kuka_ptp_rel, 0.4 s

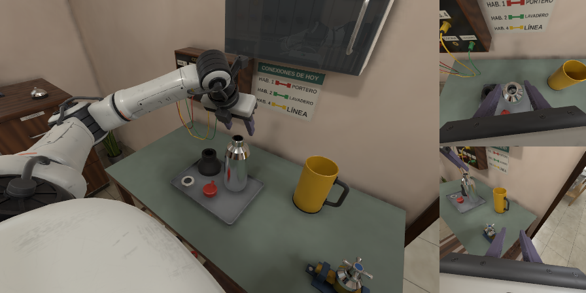R joints 69 74 -66 129 -101 46 12, 482 -160 284, 55 56 -62, 71 -70 -1, 38. L joints 51 70 -37 115 -124 89 53, 528 416 271, 55 19 -81, 33 -94 1, 64. Torso joints 396. Base. Head 48 37. Camera 128 65 599, 53 59 -60, 74 -67 0

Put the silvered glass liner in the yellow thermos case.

R: PTP_REL {A1 -1.19, A2 -17.57, A3 -5.23, A4 -11.09, A5 -13.17, A6 -1.03, A7 5.20}
L: PTP_REL {A1 0.62, A2 -0.33, A3 -0.17, A4 -0.95, A5 -0.49, A6 0.97, A7 -0.08}
SET_torso({t1 -3.4})
